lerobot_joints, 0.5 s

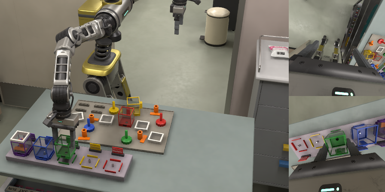R joints 25 110 -81 46 -38 64 18, 89 -797 116, 0 -11 -99, -100 0 0, 58. L joints 121 3 -95 78 -59 94 -106, 400 -53 307, 0 0 -100, 0 -100 0, 110. Torso joints 459. Base. Camera 676 -1867 1123, -20 80 -56, 97 24 0
{"right_j1.pos": 24.7, "right_j2.pos": 109.9, "right_j3.pos": -81.3, "right_j4.pos": 46.1, "right_j5.pos": -37.5, "right_j6.pos": 63.9, "right_j7.pos": 18.1, "right_grip.pos": 52, "left_j1.pos": 121.1, "left_j2.pos": 3.1, "left_j3.pos": -94.7, "left_j4.pos": 77.8, "left_j5.pos": -59.1, "left_j6.pos": 94.0, "left_j7.pos": -105.6, "left_grip.pos": 100, "t1.pos": 458.9, "forward.pos": 0.0, "left.pos": 0.0, "turn_left.pos": 0.0}

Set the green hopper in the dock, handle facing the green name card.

{"right_j1.pos": 25.7, "right_j2.pos": 107.1, "right_j3.pos": -84.5, "right_j4.pos": 45.5, "right_j5.pos": -36.2, "right_j6.pos": 60.9, "right_j7.pos": 17.7, "right_grip.pos": 48, "left_j1.pos": 121.1, "left_j2.pos": 3.2, "left_j3.pos": -94.7, "left_j4.pos": 77.8, "left_j5.pos": -59.1, "left_j6.pos": 93.9, "left_j7.pos": -105.6, "left_grip.pos": 100, "t1.pos": 458.9, "forward.pos": 0.0, "left.pos": 0.0, "turn_left.pos": 0.0}
